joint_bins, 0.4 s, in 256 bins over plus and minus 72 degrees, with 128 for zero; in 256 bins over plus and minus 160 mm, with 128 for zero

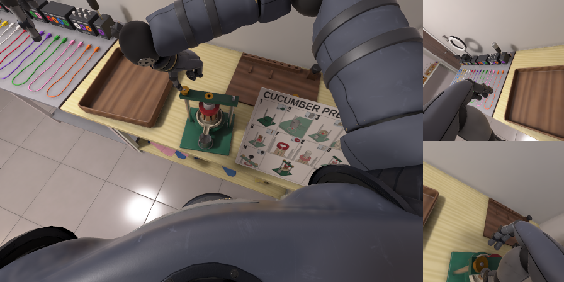R joints 99 7 -106 98 73 -102 139, 503 -15 238, 0 0 -100, 66 -75 0, 40, tips 14 19 124, 24 74 126, 7 74 125, -10 41 65, -22 40 59. L joints 97 54 -69 108 67 -98 62, 552 269 430, 1 0 -100, -97 -26 0, 96, tips 15 12 123, 21 -106 124, 4 -106 125, -13 -107 122, -28 -104 102. Torso joints 766. Base. Head -12 66. Camera 109 -12 654, 40 -8 -91, -21 -98 0

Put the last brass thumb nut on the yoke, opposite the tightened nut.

130 141 124 143 113 144 105 108 128 128 128 128 128 128 128 128 128 128 128 128 128 128 128 128 128 128 128 128 128 128 255 128 128 128 128 128 128 128 128 128 128 128 128 128 128 128 128 128 128 128 128 128
